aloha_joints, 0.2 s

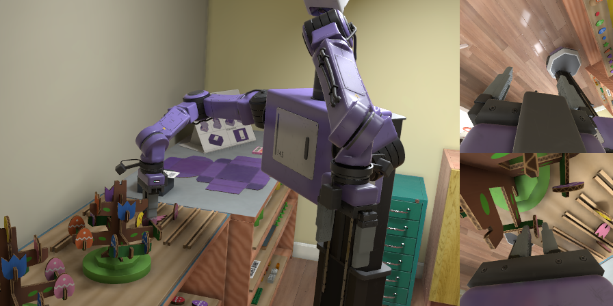R joints 69 72 97 121 48 98 19, 423 -276 933, 2 1 -100, 2 -100 -1, 24. L joints 155 -14 -57 118 52 -75 -47, 333 483 1149, 0 0 -100, 0 -100 0, 94. Torso joints 815. Base. Camera 922 1194 1560, -44 -86 -27, -90 44 6
[2.713, -0.244, -0.991, 2.052, 0.916, -1.305, -0.829, 1.00, 1.213, 1.249, 1.688, 2.107, 0.836, 1.703, 0.330, 0.26, 0.815, 0.000, 0.000, 0.000]

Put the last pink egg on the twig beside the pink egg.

[2.713, -0.243, -0.992, 2.052, 0.916, -1.304, -0.829, 1.00, 1.236, 1.256, 1.695, 2.117, 0.845, 1.730, 0.319, 0.26, 0.815, 0.000, 0.000, 0.000]
